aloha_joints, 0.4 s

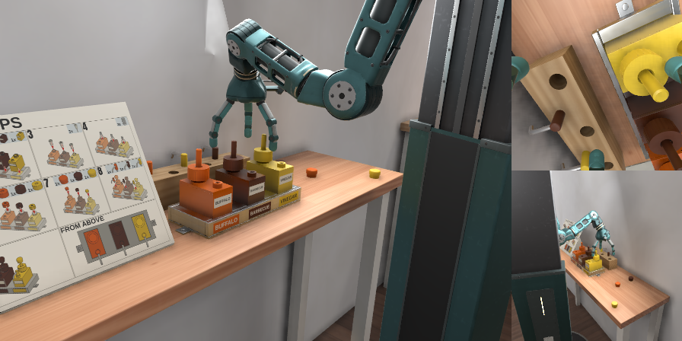R joints 64 11 105 -33 -92 -129, 193 -373 131, 0 1 -100, 55 83 1, 139, tips 0 -78 153, 68 39 152, -67 39 153. Torso joints 813. Base. Camera 705 587 397, -47 -83 -30, -88 48 4
[1.123, 0.189, 1.835, -0.580, -1.614, -2.259, 0.94, 0.000, -0.078, 0.153, 0.068, 0.039, 0.152, -0.067, 0.039, 0.153, 0.813, 0.000, 0.000, 0.000]

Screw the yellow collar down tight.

[1.130, 0.090, 1.965, -0.531, -1.585, -2.363, 0.73, 0.000, -0.064, 0.153, 0.050, 0.029, 0.152, -0.052, 0.030, 0.153, 0.813, 0.000, 0.000, -0.001]
